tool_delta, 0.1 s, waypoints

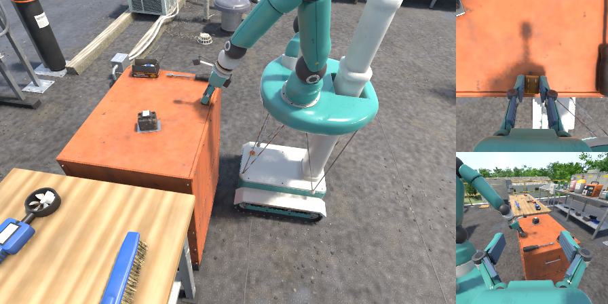R 28 323 1232, -41 7 -91, -91 -2 41, 96. L -56 612 843, -43 90 8, 17 0 99, 27. Camera 1496, 3 74 67, 100 -5 0

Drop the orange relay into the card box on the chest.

R499500501 L526498468500501500490
